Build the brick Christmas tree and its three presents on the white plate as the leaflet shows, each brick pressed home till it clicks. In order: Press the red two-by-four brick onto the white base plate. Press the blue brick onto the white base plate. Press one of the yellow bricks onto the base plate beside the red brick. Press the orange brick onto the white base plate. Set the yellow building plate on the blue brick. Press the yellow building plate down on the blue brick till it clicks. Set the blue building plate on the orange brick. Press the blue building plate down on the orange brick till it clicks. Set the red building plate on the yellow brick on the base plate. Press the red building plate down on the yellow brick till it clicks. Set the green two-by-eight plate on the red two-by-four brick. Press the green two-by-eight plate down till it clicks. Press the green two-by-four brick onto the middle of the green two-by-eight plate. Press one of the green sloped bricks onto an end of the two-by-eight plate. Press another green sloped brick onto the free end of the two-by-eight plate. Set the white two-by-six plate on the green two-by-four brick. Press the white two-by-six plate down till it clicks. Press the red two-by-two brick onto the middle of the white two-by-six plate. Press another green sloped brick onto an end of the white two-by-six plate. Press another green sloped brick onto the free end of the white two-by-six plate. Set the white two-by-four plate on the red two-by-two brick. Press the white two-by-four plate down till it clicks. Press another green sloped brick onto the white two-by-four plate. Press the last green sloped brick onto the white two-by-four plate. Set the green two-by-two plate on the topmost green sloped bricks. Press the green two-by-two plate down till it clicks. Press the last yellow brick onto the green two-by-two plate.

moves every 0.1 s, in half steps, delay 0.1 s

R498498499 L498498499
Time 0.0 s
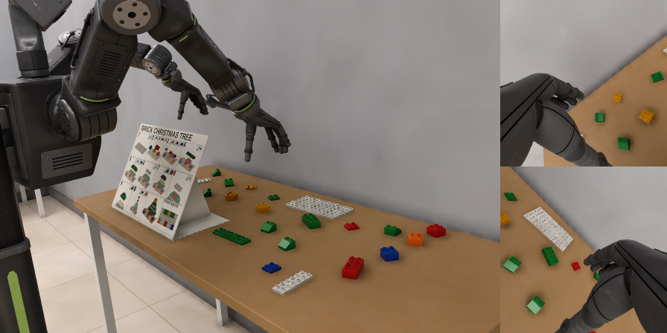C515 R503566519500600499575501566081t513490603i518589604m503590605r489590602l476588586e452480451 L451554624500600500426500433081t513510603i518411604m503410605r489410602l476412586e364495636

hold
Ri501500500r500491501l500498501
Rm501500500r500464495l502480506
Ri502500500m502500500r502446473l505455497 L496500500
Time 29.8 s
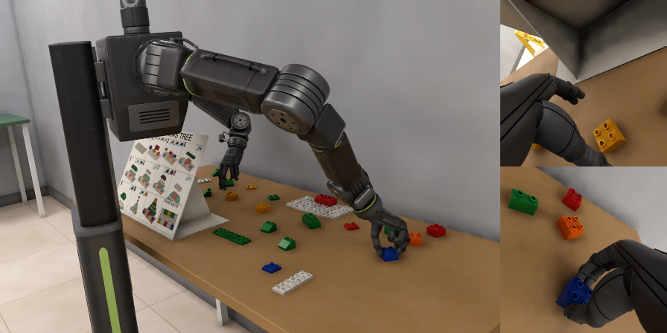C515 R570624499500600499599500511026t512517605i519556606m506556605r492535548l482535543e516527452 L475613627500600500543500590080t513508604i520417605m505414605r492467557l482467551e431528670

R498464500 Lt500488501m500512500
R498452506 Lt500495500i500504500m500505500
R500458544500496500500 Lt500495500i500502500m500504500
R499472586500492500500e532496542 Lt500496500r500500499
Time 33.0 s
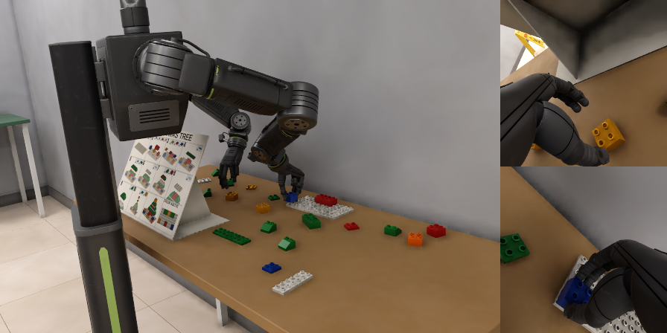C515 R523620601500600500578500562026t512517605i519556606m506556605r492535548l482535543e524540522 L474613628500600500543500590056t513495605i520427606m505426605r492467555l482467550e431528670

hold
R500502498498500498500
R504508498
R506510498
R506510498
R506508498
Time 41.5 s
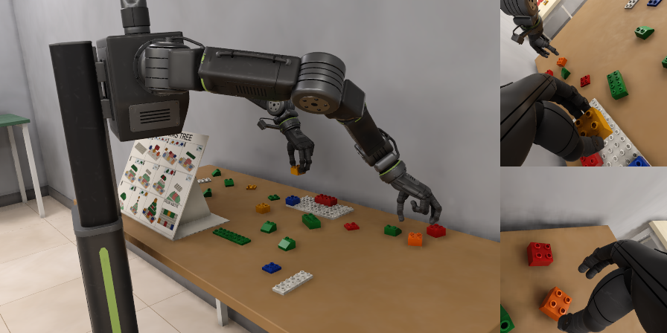C515 R591613515499600500593501462056t513505605i520573606m506574605r492534555l482533550e530524477 L532600588498600500444499583026t514482604i520443605m505444605r491464547l481465543e470524651

L523620477500484496500
L509612488500490496500e517568455
L502580494
L498548498
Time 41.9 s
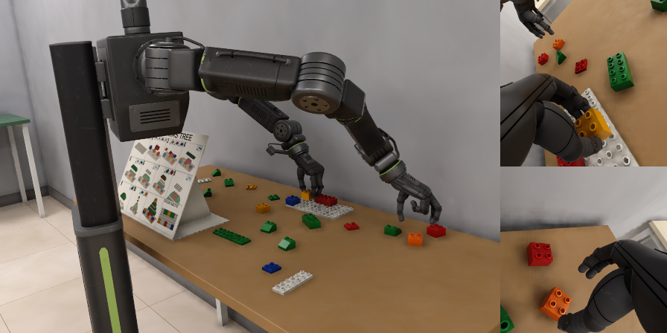C515 R591613515499600500593501462056t513505605i520573606m506574605r492534555l482533550e530524477 L535617585499600500438499579026t512482604i520444605m505443605r491464547l481465543e473534643

hold
hold
Lt503474492
hold
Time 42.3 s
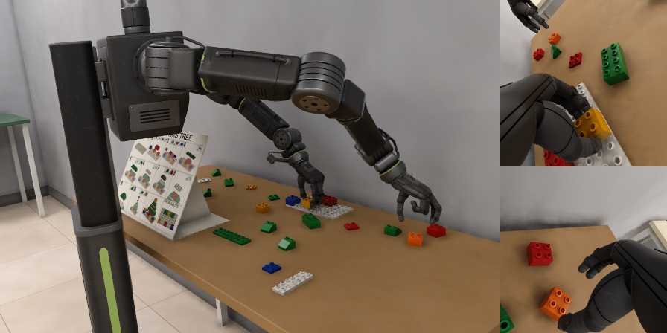C515 R591613515499600500593501462056t513505605i520573606m506574605r492534555l482533550e530524477 L536620585500600500438500578026t512482604i520444605m505443605r491464547l481465543e474535642

L498498500500498498500
L500500500500496498500
L500504502498494498500
L502506502498494498500
L502508502
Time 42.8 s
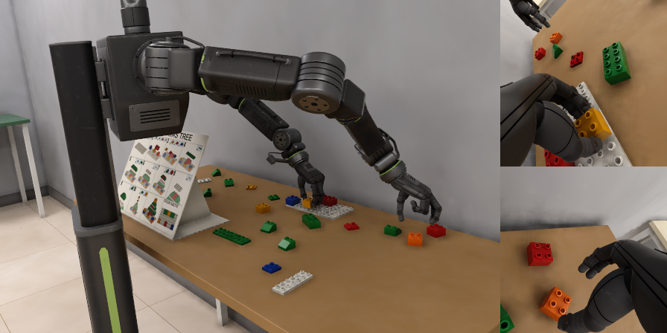C515 R591613515499600500593501462056t513505605i520573606m506574605r492534555l482533550e530524477 L536620585501600500436501577026t512482604i520444605m505443605r491464547l481465543e473536642

L504506500
L502506498
L500504498t504474492m500512495
L498504500
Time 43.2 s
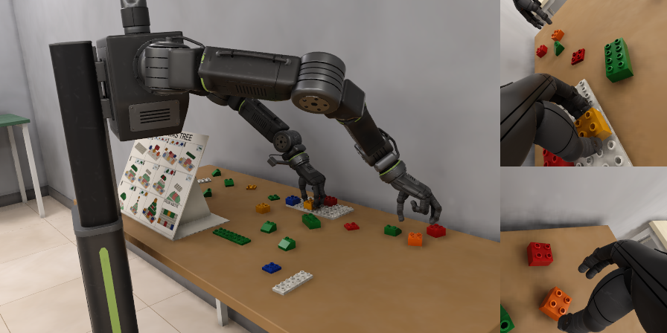C515 R591613515499600500593501462056t513505605i520573606m506574605r492534555l482533550e530524477 L537622585501600499435501576026t512482604i520444605m505443605r491464547l481465543e474537642

hold
hold
L496502500
hold
hold
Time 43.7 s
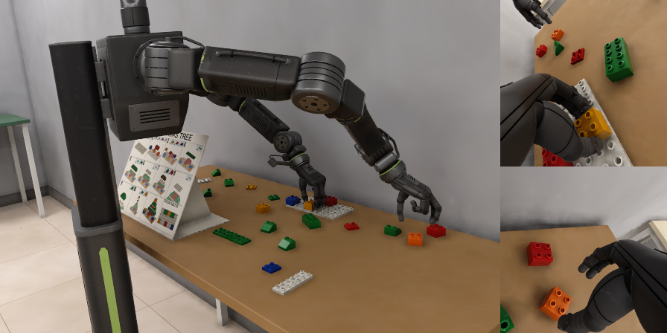C515 R591613515499600500593501462056t513505605i520573606m506574605r492534555l482533550e530524477 L537622585501600499435501576026t512482604i520444605m505444605r491464547l481465543e474537642

L496506500t505470489i498516495m499514494
L496510500t505466487i498517494m499516493
L496512500
L496514500i498517494
L496518500
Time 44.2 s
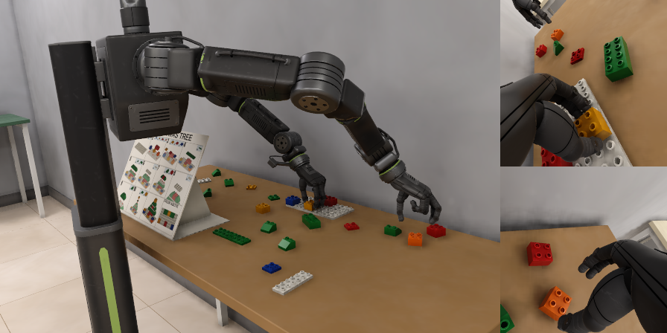C515 R591613515499600500593501462056t513505605i520573606m506574605r492534555l482533550e530524477 L537623585502600500435501576025t512482604i520444605m505444605r491464547l481465543e474538641

L498518500
hold
hold
hold
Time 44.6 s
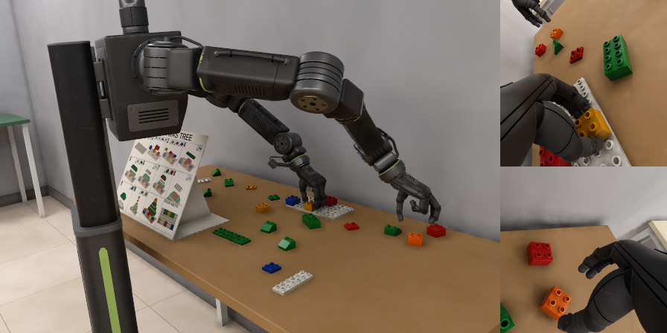C515 R591613515499600500593501462056t513505605i520573606m506574605r492534555l482533550e530524477 L537623585501600500435501576025t512482604i520445605m505444605r491464547l481465543e474538641

L496516502
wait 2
R500520502t500503500i500499500m499497500 L496512500t503473491i498513496m500512495
R500540504498498498500t500505500i500496500m499495500 L496506500t501491498i499504499m500504499
R498554504 L496500500t500501500i500499500m500499500
R498554502t500505500i500496500m500495500 L496494502t500501500i500498500
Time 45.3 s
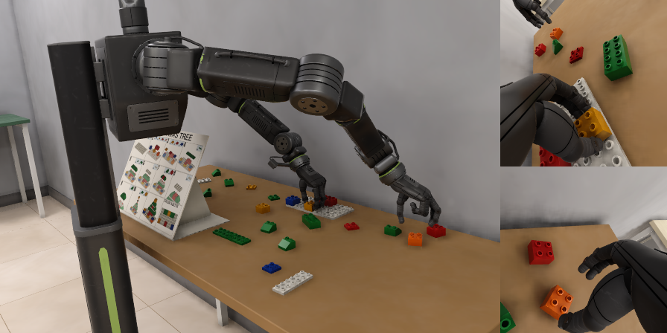C515 R591616516500600500593500462050t513508605i520571606m505570605r492534555l482533550e530527479 L537623585501600500435501576026t512483604i520445605m506444605r491464547l481465543e474538641

R496544502t500504500i500496500m500495500 L496488502t500501500i500497500m500498500
R496532502t500504500i500496500m500495500 L496478500t500501500i500497500m500498500
R496518500t499504500i500495500m500495500 L496464500t500504500i500494500m500494500r500501501l500501501
Rt499504500i500495500m500495500 L496448500t501508500i500489500m500489500e503464514
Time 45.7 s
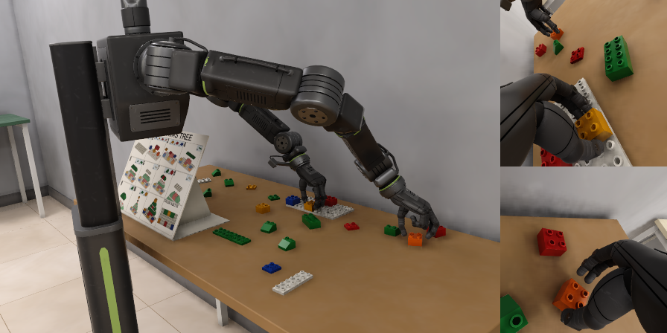C515 R591623516500600499593500463040t513513605i520567606m505565605r492534555l482533550e529531482 L537621585501600500435501576032t512485604i520441605m506441605r491464547l481465543e473536642

Rt500504500i500494500m500495500 L496422502500506500500t501510500i500487500m500486500r500502505l500501503e501450522
Rt500504500i500494500m500495500 L494396506500510500500i500490500r500501504l501501505e494438532
Rt500504500i500494500m500495500 L487372519500520500500t500504500l501501504e482432543
Rt500505500i500494500m500495500 L478360537500526500500t500501500r500499503l500500502
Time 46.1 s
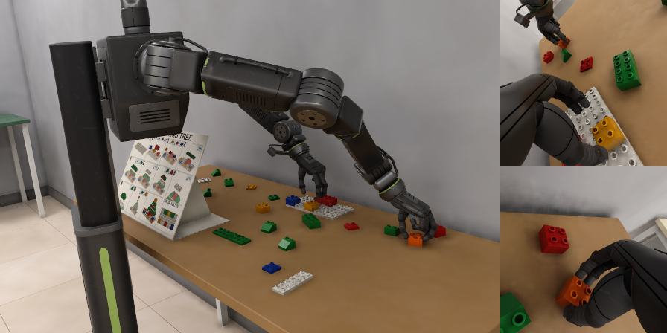C515 R591624516500600499593500463030t513517605i520560606m505559605r492534555l482533550e529531482 L537609586502600500437501578055t513495604i520428605m506427605r491466551l482466547e473527647

Rt500501500i500498500m500499500 L462376570500528502500l500500501
Rt501511498i499495498m500496498r500500499l500500499 L444406601500528502500r500500502l500500501
Rt502521494i499491497m500492496r500500497l500500498 L427442626
Rt503527491i498487496m500488495 L416470640r500500501e386496574
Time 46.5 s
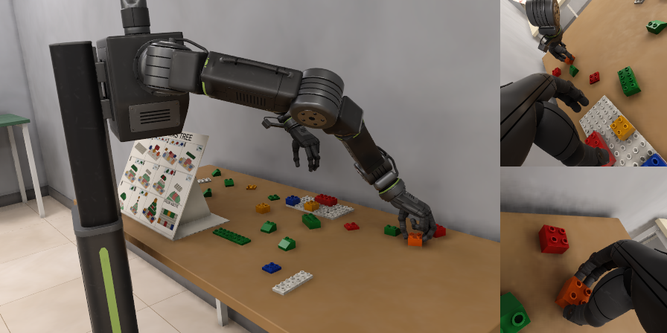C515 R591624516500600499593500463028t513517605i520557605m505557605r492534555l482533549e529531482 L532592596502600500449501586056t513495604i520427605m506426605r491465554l482466549e461521658

Rt502526492l501500498 L410488645500496502500r500500501l501500501e374490569
Rt502526492i498486496m499487496r500500498l501500498 L406494647500482502500e366488561
Rr500500498 L402496645500466502500e357488552
Ri499486496r500500498l500500498 L400496643500454502500r500501501l500501500e351484542
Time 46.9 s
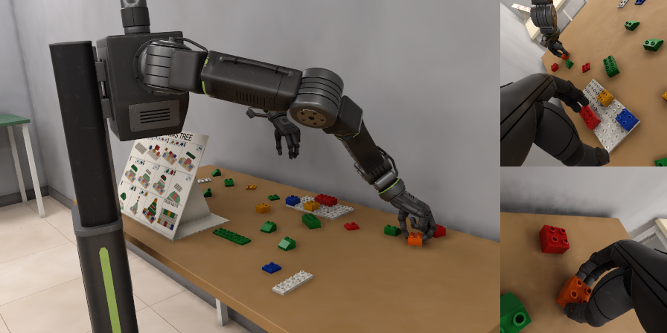C515 R591624516500600499593500463026t513519605i519557605m505557605r492534552l483533547e529531482 L518589619502600500447501584056t513495604i520427605m506426605r491466555l482467550e441519669

L398500641500440502500
Rm500488495r500500498l500500498 L396510636500432502500
L401538625500428502500
L412570609500428502500
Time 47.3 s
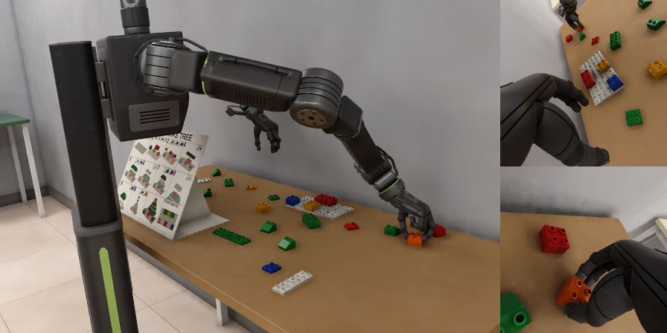C515 R591624516500600499593500463026t513518605i520557605m505557605r492534550l482533545e529531482 L503589640501600500423501564056t513495604i520427605m506426605r492467556l482467550e417517672

Rt502526491r500501498l500501499 L433604582500432502500
L453626555500440502500
L470628530500456500500
L481614513500472500500
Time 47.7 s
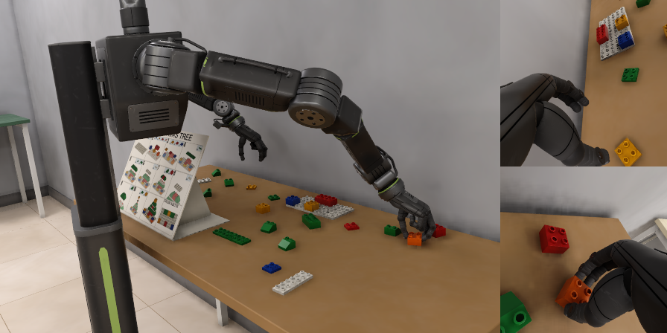C515 R591624516500600499593499463026t513518604i520557605m505557605r492535548l482534544e529531482 L493605654500600500405500533056t513495604i520427605m506426605r491467556l482468550e411521672

L490580503
Rr499501499l500501499
hold
hold
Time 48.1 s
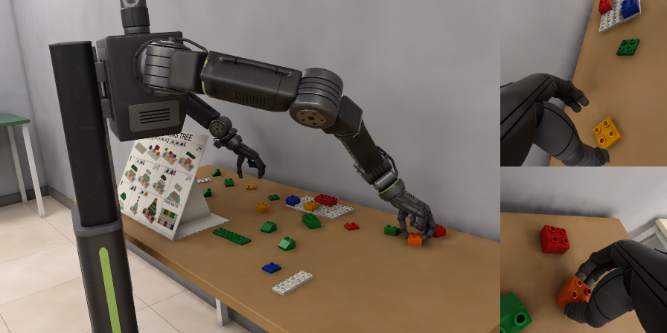C515 R591624516500600499593499463026t513518604i520557605m505557605r492535547l482535543e529531482 L492617655500600499403500524056t513495604i520427605m506426605r492467556l482468550e414525671

hold
L498500498
hold
hold
hold
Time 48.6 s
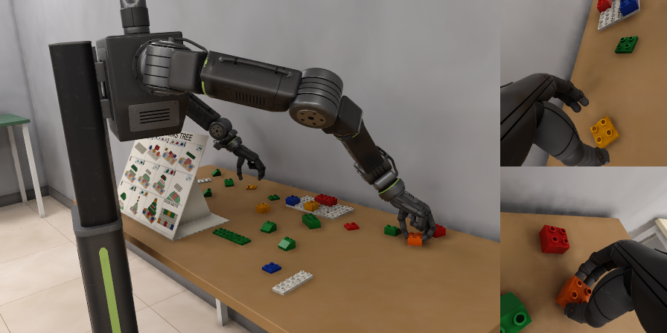C515 R591624516500600499593499463026t513518604i520557605m505557605r491536547l482535543e529531482 L491618655500600500403500524056t513495604i520427605m506426605r492467556l482468550e414525671

Lt500501500i499497500m499504499
Lt500506501i497492501m499518492
Lt500511500i495488500m499534474
Lt500513499i495488499m500531467
Li495493498m501518467
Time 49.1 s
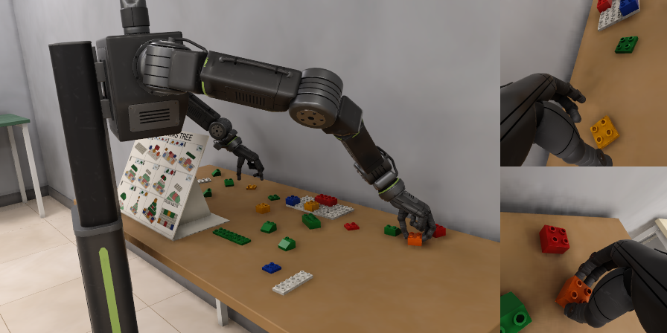C515 R591624516500600499593499463026t513518604i520557605m505557605r491536547l482535543e529531482 L491618655500600500403500524057t513506605i516414605m504458582r492467556l482468550e414525671

Lt500505499
hold
hold
R498490500 Lt500497501i500503501m500500499
R498480500 Lt500492501i500508501
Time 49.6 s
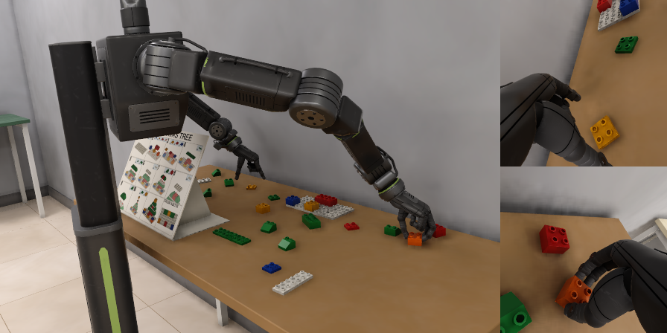C515 R591624516500600499593499463026t513518604i520557605m505557605r491536547l482535543e529531482 L491618655500600500403500524060t513510603i512411604m505464563r492467556l482468550e414525671

R498462498 Lt500490497i500511496
R498444498e505462484 Lt500488492i500512491
R496414498500494500500 Lt500489488i500511487
R492388504500486500500 Lt500490489i500508490
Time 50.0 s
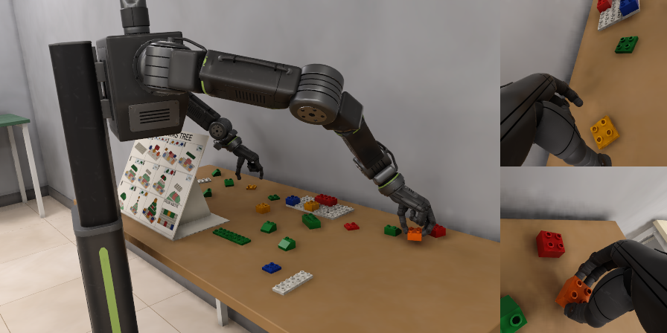C515 R591618516500600499593499463026t513518604i520557605m505557605r491536547l482535543e530526479 L491618655500600500403500524039t513497600i513426599m505464562r492467556l482468550e414525671

R477366515500476500500 Lt500496499i501503499r500500499
R460360534500464502500e487420441 Lt500500498i500500498r500499500
R432388566500454502500e492434463 Lt500499499i500501499
R408428597500446502500e499456490 Lt500492498i501508497m500500498r500500499l500499499
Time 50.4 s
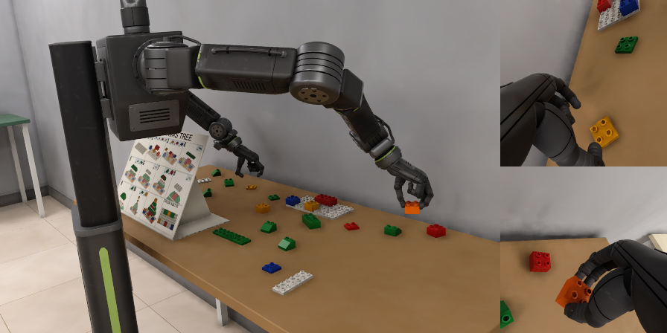C515 R587599519501600499597499475026t513519604i520557605m505557605r491536547l482535543e528514470 L491618655500600500403500524031t513491594i513431593m505464562r492466555l482468550e414525671

R393474620500440502500e507482518 Lt500500499i500500499m499500500r500501500l500500501
R388506632500436502500e514500539 Lt500498498i501503499m499500500r500501500l501500500
R388528636500430502500e519512557 Lt500502498i500497500m500500501r500500501l501500501
R388542638502428502500e520522569
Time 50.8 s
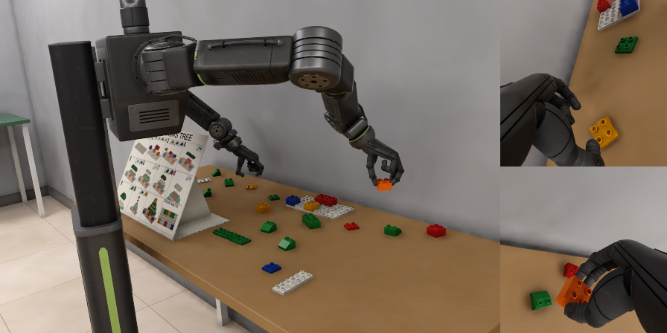C515 R572594537500600499600500507026t513519604i520557605m505557605r491536547l482535543e530513474 L491618655500600500403500524026t513488591i514435591m504464562r492467555l482467550e414525671

R392554638502426502500e520530579
R398566635502428502500e517540589
R411580619502434502500
R426592600502444500500
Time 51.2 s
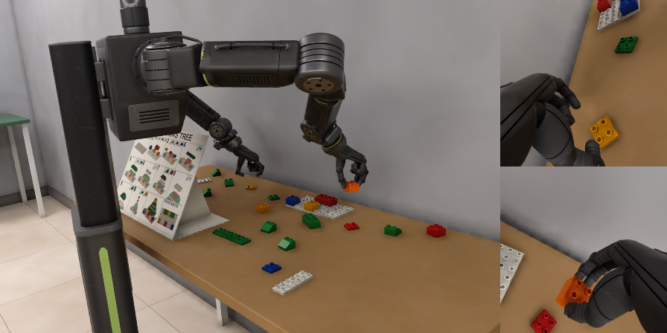C515 R557602558500600499590500543026t513519604i520557605m505557605r491536547l482535543e532518486 L491618655500600500403500524028t513489590i513433591m505463562r492466556l482467550e414525671

R446596571502460500500
R465592544502474500500
R481566521
hold
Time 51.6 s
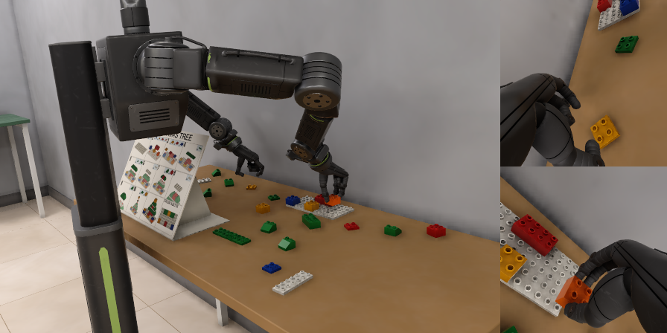C515 R549616570500600499579501561026t513519604i520557605m505557605r491536547l482535543e532528495 L491618655500600500403500524028t513489590i513433591m505463562r492466556l482467550e414525671

hold
hold
hold
hold
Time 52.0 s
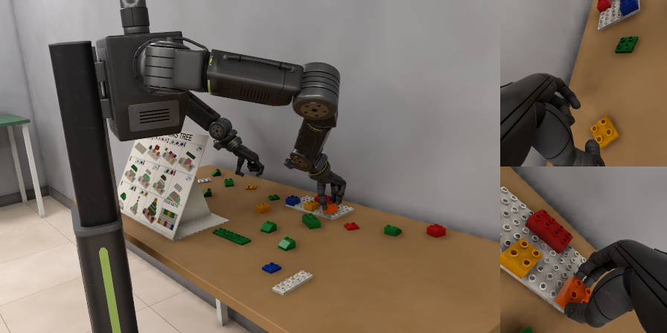C515 R548619570500600500578500563026t513519604i520557605m505557605r491536547l482535543e531530495 L491618655500600500403500524028t513489590i513433591m505463562r492466556l482467550e414525671

hold
hold
R500500498 L500498496
R500500496
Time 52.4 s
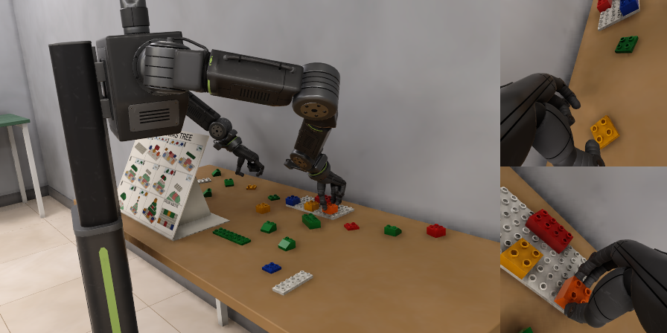C515 R548620570500600500578500563026t513519604i520557605m505557605r491536547l482535543e531530495 L491618655500600500403500524028t513489590i513433591m505463562r492466556l482467550e414525671

hold
hold
hold
hold
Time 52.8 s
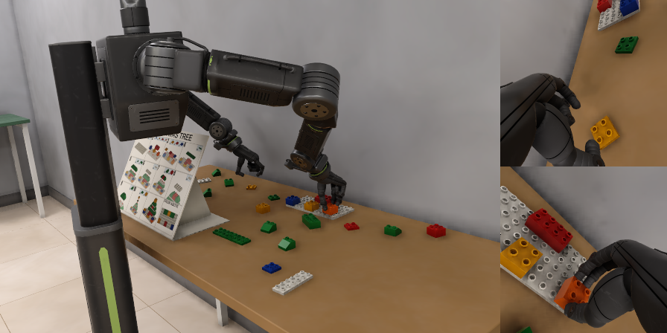C515 R548620570500600500578500563026t513519604i520557605m505557605r491536547l482535543e531530495 L492618655500600500403500524028t513489590i513433591m505463562r492466556l482467550e414525671

hold
R498498498494498494500e501496514
R498498498491498487500
R500500498491498487500
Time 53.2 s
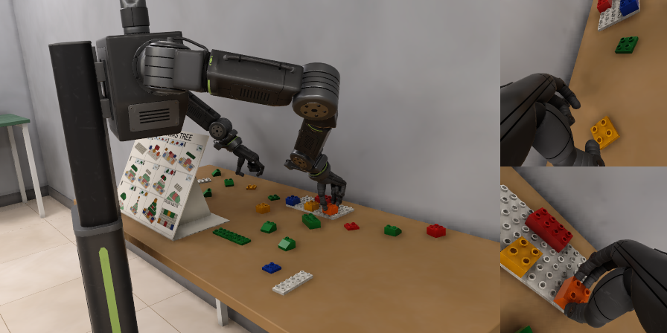C515 R549620570502600498577500563026t513519604i520557605m505557605r491536547l482535543e531529496 L492618655500600500403500524028t513489590i513433591m505463562r492466556l482467550e414525671

R500502498
R502504498
R504506496498500498500
R504506496
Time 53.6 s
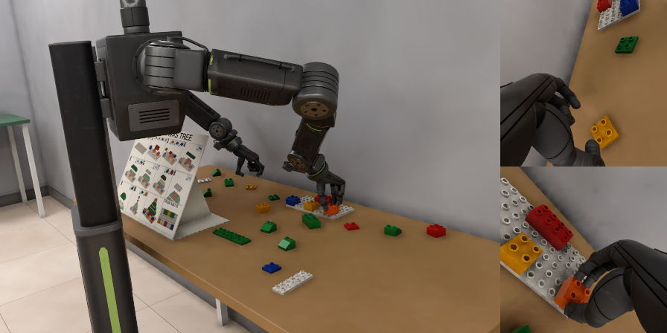C515 R549620570505600495577499564026t513519604i520557605m505557605r491536547l482535543e531530498 L492618655500600500403500524028t513489590i513433591m505463562r492466556l482467550e414525671

R504506496
R502506498
R500506498
hold
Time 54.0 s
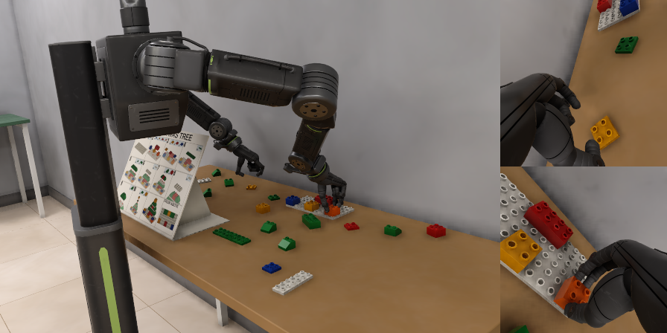C515 R550621570506600495577499564026t513518604i520557605m505557605r491536547l482535543e531530498 L491618655500600500403500524028t513489590i513433591m505463562r492466556l482467550e414525671

L500498498
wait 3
R500506498t503532488i498484495m500485493
R500510498t503534487m500484493
R500514498i498483495
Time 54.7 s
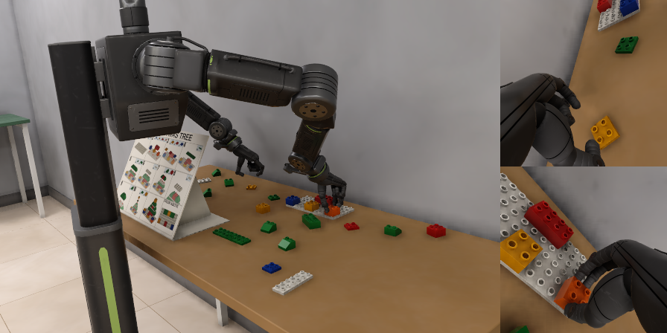C515 R550621570506600495577499564026t513518604i520556605m505556605r491536547l482535543e531530498 L492618655500600500403500524028t513489590i513433591m505463562r492466556l482467550e415525671

R498516496
R498516496
R498516498
hold
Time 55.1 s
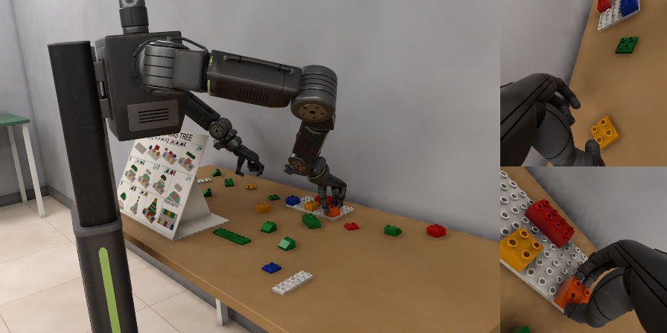C515 R550622570506600495577499563025t513518604i521556605m506556605r491536547l482535543e531531498 L491618655500600500403500524028t513489590i513433591m505463562r492466556l482467550e415525671

R498516498
hold
hold
R498512496t502519495i498491497m499492497 L504520498
R498506496t500501500i500500501m500499500 L504540500
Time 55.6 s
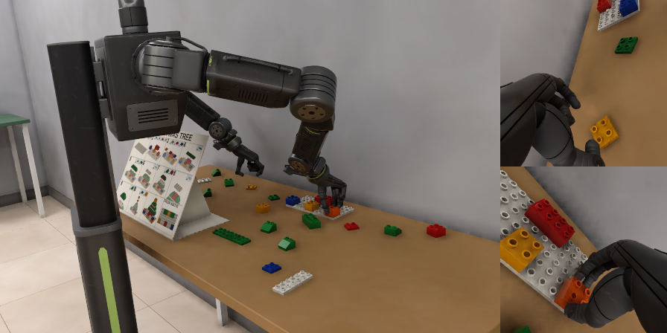C515 R550622570506600495577498563025t512518604i521556605m506556604r491536547l482535543e531531498 L491618655500600500403500524028t513489590i513433591m505463562r492466556l482467550e415525671

R498502496t500499500i500501500m500501500 L506552500
R498496496t500499500i500501500m500501500e502492502 L504552500
R498484498t500499500i500502499m500502500 L500542498
R496476498t500498500i500503500m500503500 L498532498
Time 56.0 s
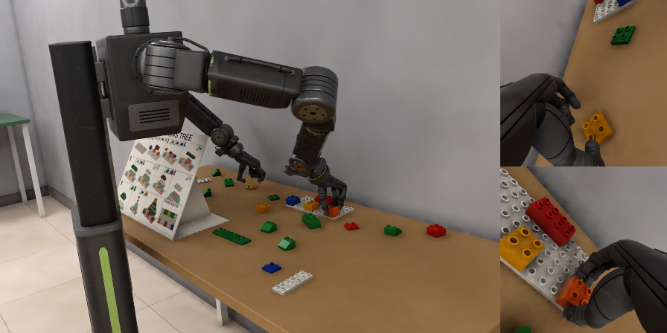C515 R550623570506600495577499563030t512515605i521558606m506558605r491536547l482535543e531531498 L493626655500600499403500524028t513489590i513433591m505463562r492466556l482467550e419529671

R496464498t500494500i500509500m500508500r500500502l500499503 L498524498
R498454498500502500500t500490500i500513500m500513501r500499503 L498518498502500500500
R496446502502516502500t500491500i499512500m500512501r500498506l500498505 L500512498
R494442504504530504500m500508500l500500503e506472502
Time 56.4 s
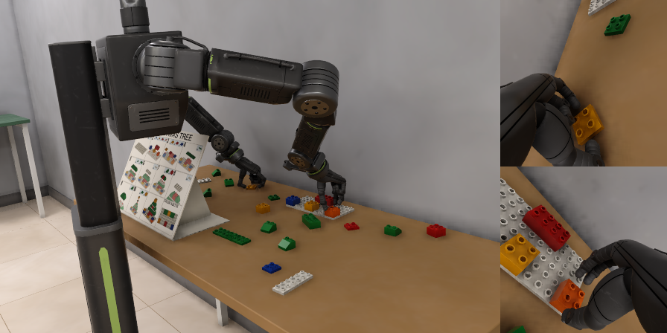C515 R549617570506600495578499563047t512508605i521568606m506568605r491535549l482534545e532527497 L492629655500600500403500524028t513489590i513433591m505463562r492466556l482467550e420531670

R496442504508524506500r500500503l500500503e506468494
R500448500508508508500r500500503e503466480 Li499499501e510500501
R504464494508488508500r500500502e504468472
R506480492506476506500l501500501e502478472
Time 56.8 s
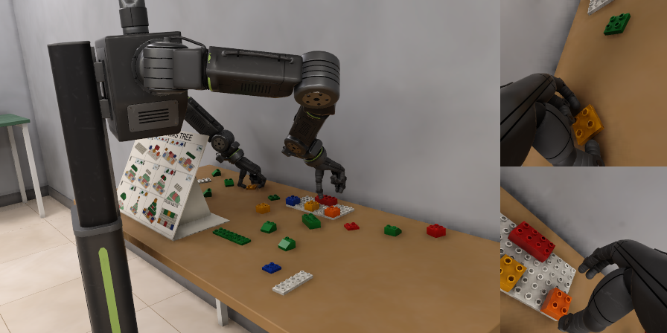C515 R549608570502600498584499555056t512504605i520573606m506573605r491534554l481534549e533522495 L492629655500600500403500524028t513489590i513433591m505463562r492466556l482467550e421531670

R504494494504478504500t500501500r500500501
hold
Rl500499501 L498508498
hold
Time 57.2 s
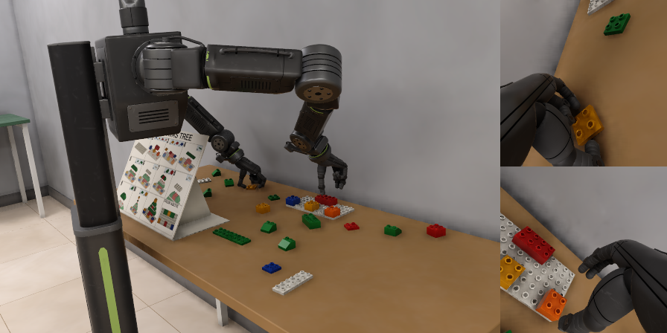C515 R549607570500600500578500563056t512505605i520573606m506573605r491534555l482534549e533520492 L492629655500600500403500524028t513489590i513433591m505463562r492466556l482467550e421531670

R500500500500498500500 Li499498502
hold
hold
Lt500497500i500502501
Lt501495500i501505500
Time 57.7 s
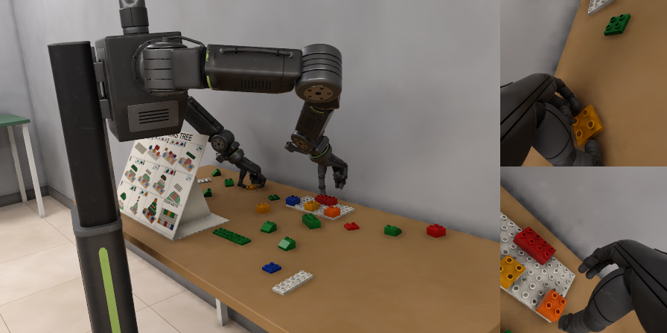C515 R550607570500600500577500564056t512505605i520573606m506573605r491534555l482533550e533520492 L493629655500600500403500524027t513489590i513434591m505463562r492466556l482467550e421531670

hold
Lt501496500
R498498498 Lt501496500i500504501
Li500504501
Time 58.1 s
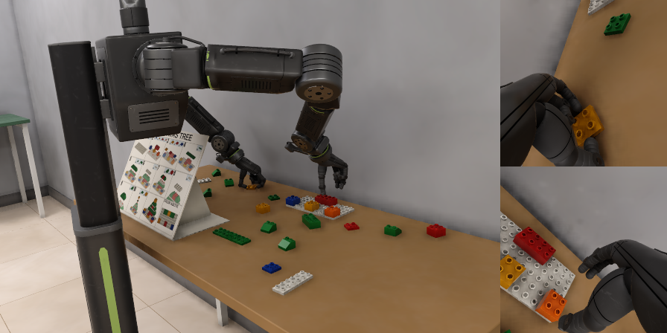C515 R550607570500600500577500564056t512505605i520573606m506573605r491534555l482533550e533520492 L493629655500600500403500524022t513485590i514438591m505463562r492466556l482467550e421531670

Li500504501
Lt500497500i500504501
Lt500498501i500499501
Lt500497500i500503500m500500499r500500499l500500499
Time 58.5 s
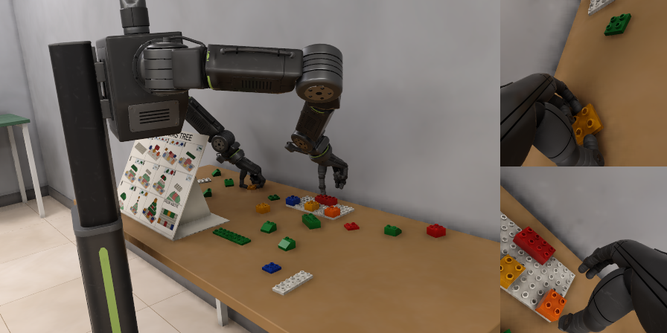C515 R550607570500600500577500564056t512505605i520573606m506573605r491534555l482533550e533520492 L493629655500600500403500524018t513482590i514441590m505463562r492466556l482467550e421531670

Lt500493499i501507498m500500497r500500497l500500498
Lt501490497i502512496
Lm500500497l501500498
Lt501489497i502513496m500500497r500500498l501500498
Lr500500498
Lm500500497r500500498l500500498
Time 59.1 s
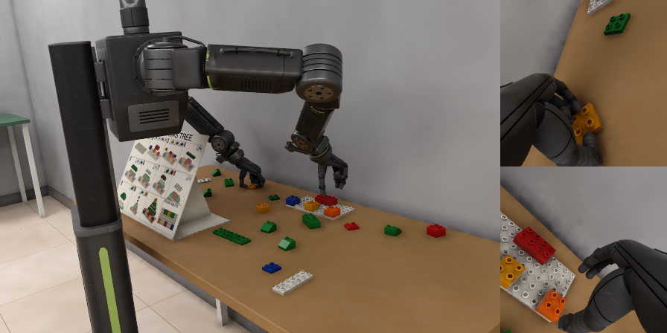C515 R550607570500600500577500564056t512505605i520573606m506573605r491534555l482533550e533520492 L493629655500600500403500524016t513481590i514441590m505463558r492466552l483467547e421531670

hold
Lm500500498r500500498l500500498
Lm500500498r500500498
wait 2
Lm500499499r500499498l500499499
